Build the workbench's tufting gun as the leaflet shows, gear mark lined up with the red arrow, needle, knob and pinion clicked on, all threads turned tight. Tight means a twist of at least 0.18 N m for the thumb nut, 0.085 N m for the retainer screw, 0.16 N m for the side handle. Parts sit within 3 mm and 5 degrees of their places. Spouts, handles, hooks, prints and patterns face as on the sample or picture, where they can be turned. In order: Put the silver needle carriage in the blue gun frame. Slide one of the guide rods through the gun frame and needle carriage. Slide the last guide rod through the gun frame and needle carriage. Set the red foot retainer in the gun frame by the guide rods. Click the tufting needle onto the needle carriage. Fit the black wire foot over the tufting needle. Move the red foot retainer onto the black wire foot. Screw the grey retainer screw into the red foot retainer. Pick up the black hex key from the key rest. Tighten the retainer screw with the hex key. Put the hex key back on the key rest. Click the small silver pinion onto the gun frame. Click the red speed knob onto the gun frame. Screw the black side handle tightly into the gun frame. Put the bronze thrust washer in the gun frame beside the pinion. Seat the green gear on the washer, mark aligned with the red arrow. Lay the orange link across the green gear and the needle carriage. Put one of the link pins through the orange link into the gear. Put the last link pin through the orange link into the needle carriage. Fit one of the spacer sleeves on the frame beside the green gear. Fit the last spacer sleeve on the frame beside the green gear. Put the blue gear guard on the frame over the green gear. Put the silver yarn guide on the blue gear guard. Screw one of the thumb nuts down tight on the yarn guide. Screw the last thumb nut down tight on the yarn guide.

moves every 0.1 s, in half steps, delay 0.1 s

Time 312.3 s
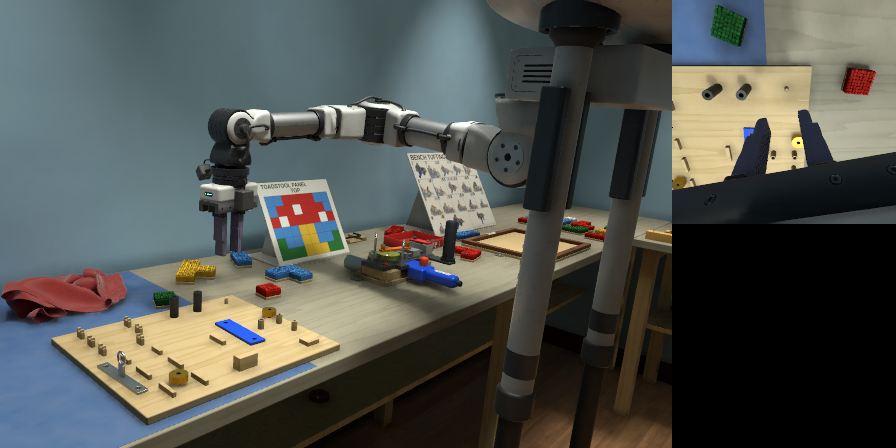C512 R453573502500600500550500587031e524508563

R450534456
R469546473500504502500
R486542489
R495530497
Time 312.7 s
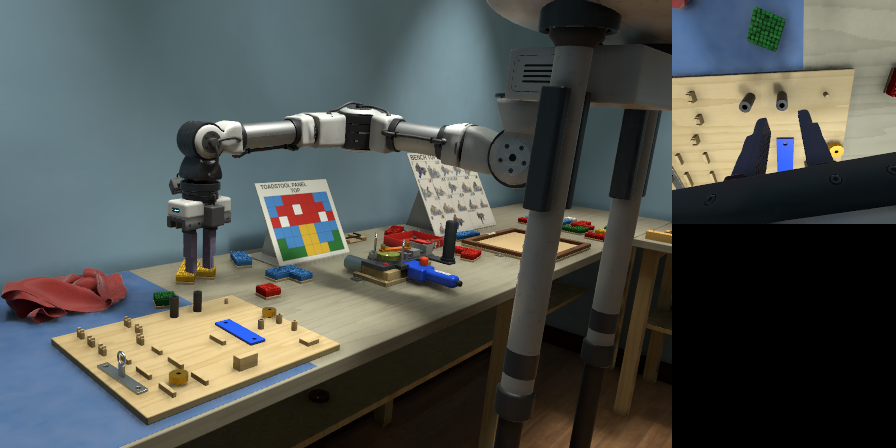C512 R444580494501600500554499584031e514512551

R500516502
hold
hold
hold
R500518500
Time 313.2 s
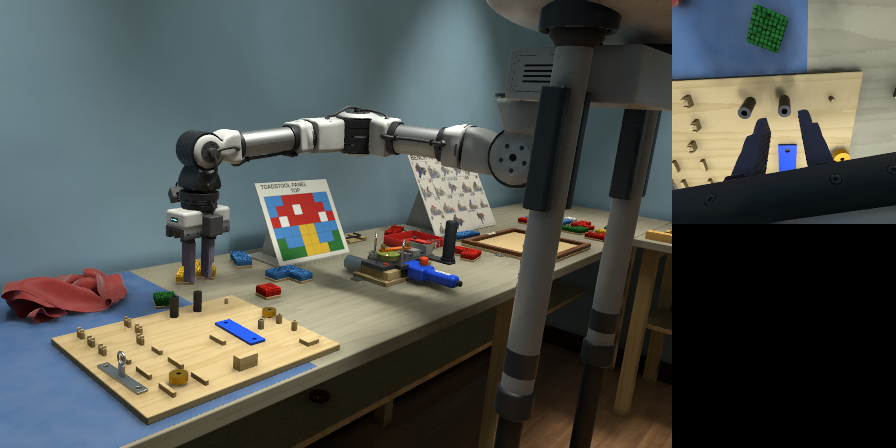C512 R443583494500600500554500584031e513514551

R500536502
R500546502
R500542502
R500534500
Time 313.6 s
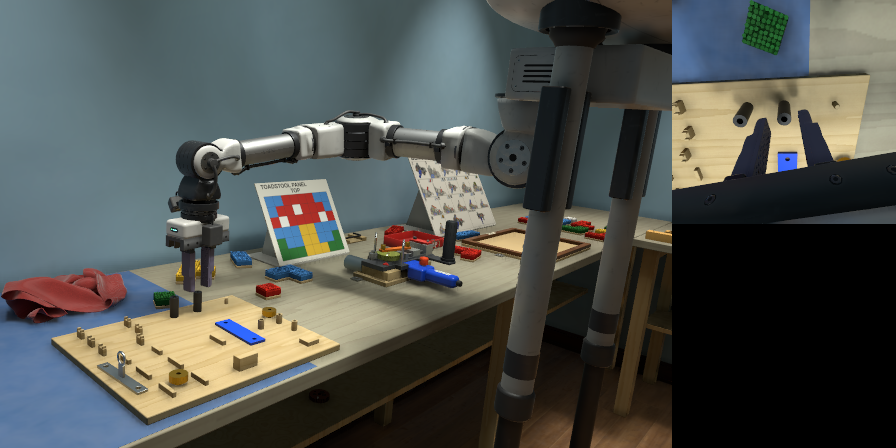C512 R443589494500600500554500584031e513517551

R500524500
hold
hold
hold
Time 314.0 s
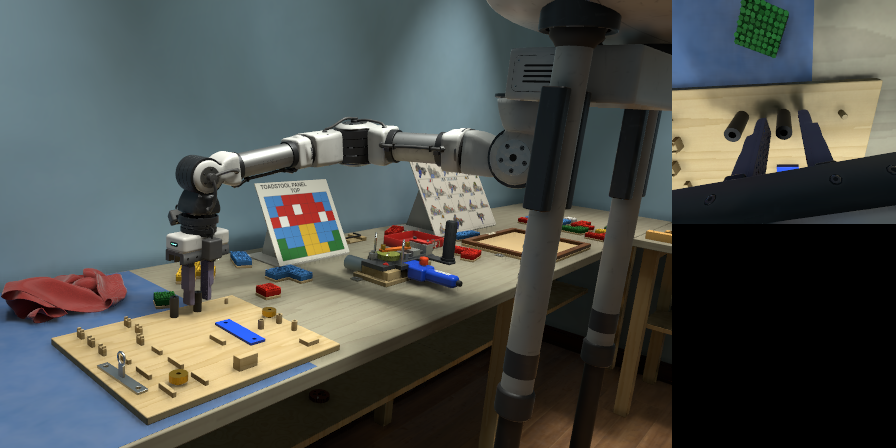C512 R443594494500600500554500584031e513519550

R500500500500500500469
hold
hold
hold
hold
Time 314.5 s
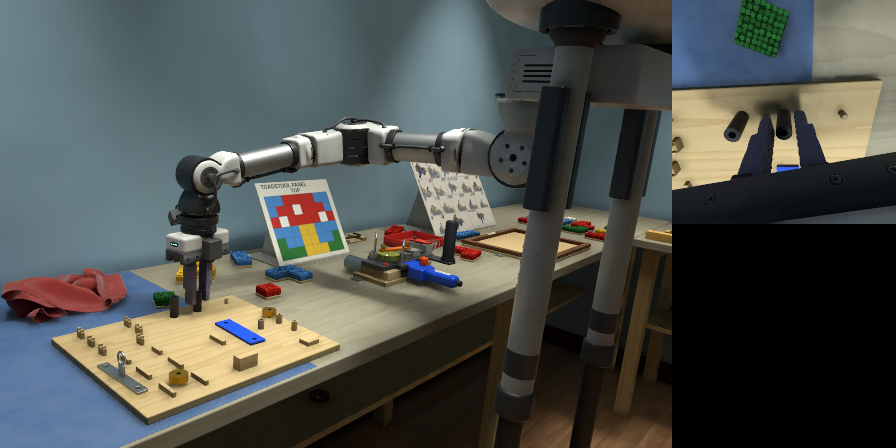C512 R443594494500600500554500584016e513519550

hold
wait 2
R500478500
R502454500
R507426506
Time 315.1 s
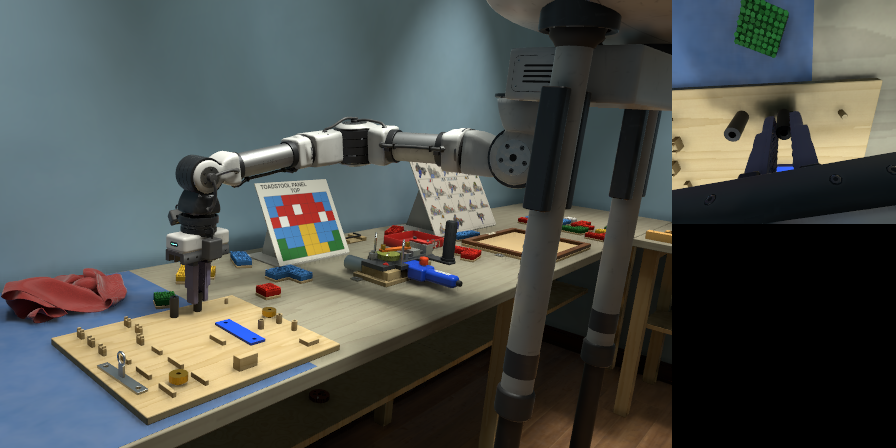C512 R443593494500600500554500584014e513519550

R518414512
R537420528
R557438541500500500500
R575460559
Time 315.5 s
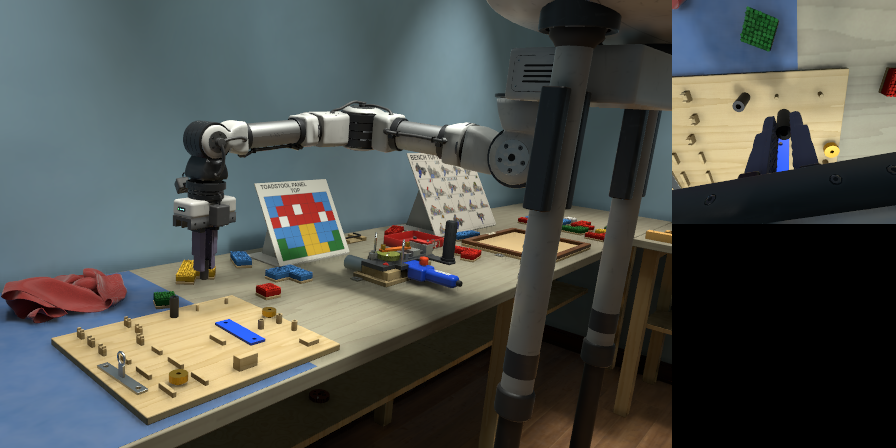C512 R447577496500600500554500584014e516510555

R586474566
R593484571e586490574
R593486571e591492569
R593484571e599490564
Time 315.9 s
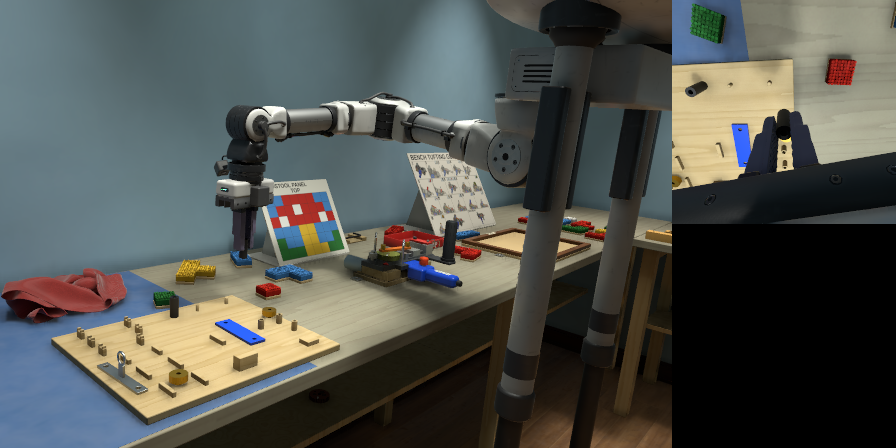C512 R464571509499600500554500584014e532505569

R593484571e602488557
R595484572e608490550
R595484572e613490543
R593484571e617492536
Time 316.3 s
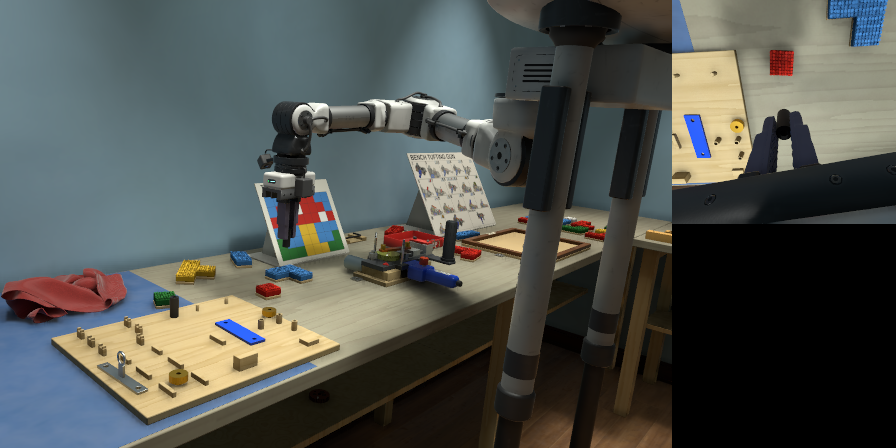C512 R483567524499600500554500584014e553503581

R593484571e623494529
R593484569e625494519
R593484569e630500512
R593482571
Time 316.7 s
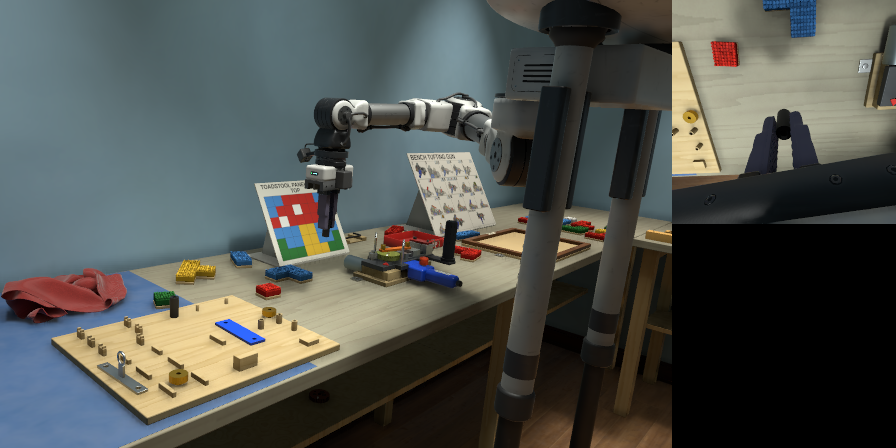C512 R502564538499600500554500584014e579502587

R593484571
R593484569
R591484569
R591482571
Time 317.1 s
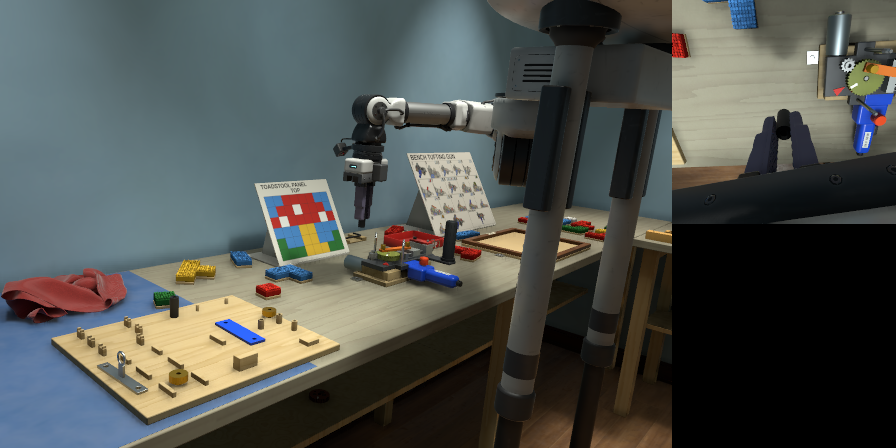C512 R521560552499600500554501584014e606502586

R590486567
R579498558
R563516548e571526466
R542536534
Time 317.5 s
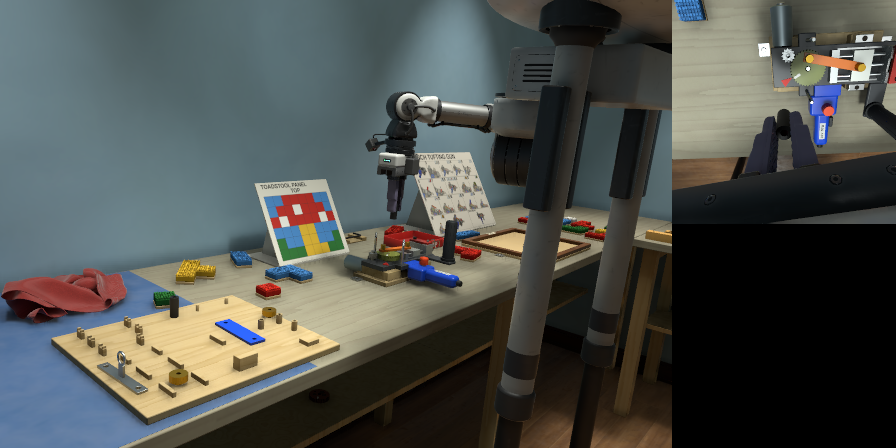C512 R540558566499600500554500584014e630504577

R524550522
R512546509
R503532503
R500514500
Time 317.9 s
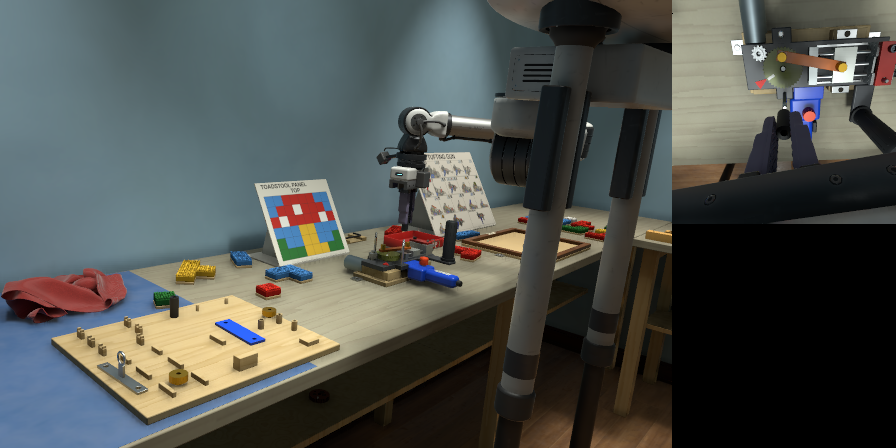C512 R546566571500600500554500584014e637510574

hold
R500500500
hold
R500502500
R500510498
R500518498
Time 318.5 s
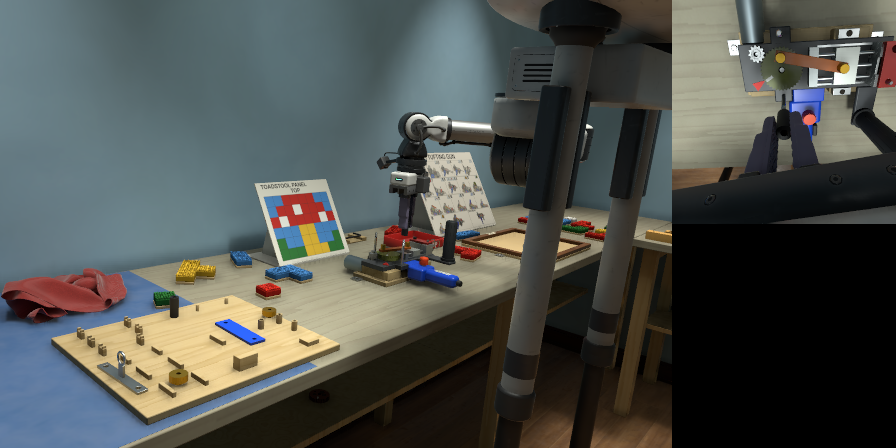C512 R546568571500600500554500584014e637511574

R500520500
R500516500
R500508500
hold
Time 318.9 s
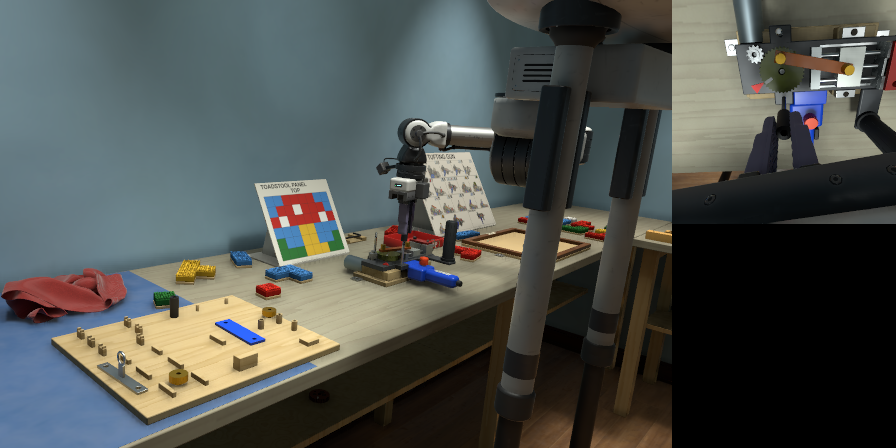C512 R546572570500600500554500584014e637513574

R500500500
hold
R500504500
R500516500
R500530500
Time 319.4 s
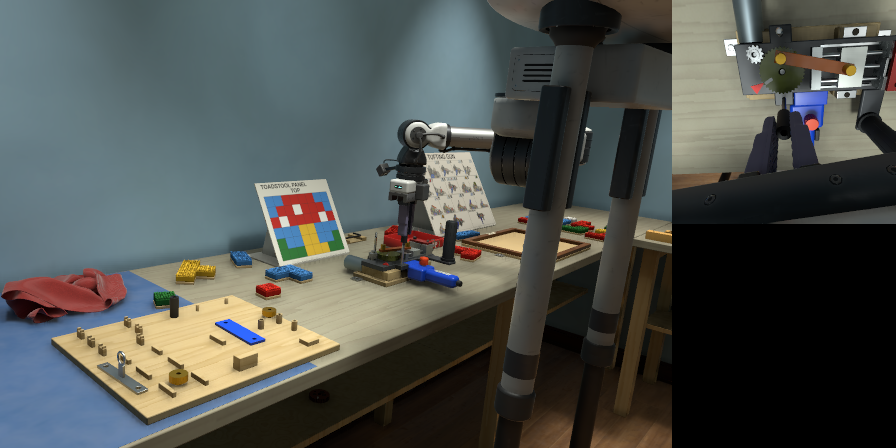C512 R546573570500600500554500584014e637513574

R500540500
R500544500
R500540500
R500534500
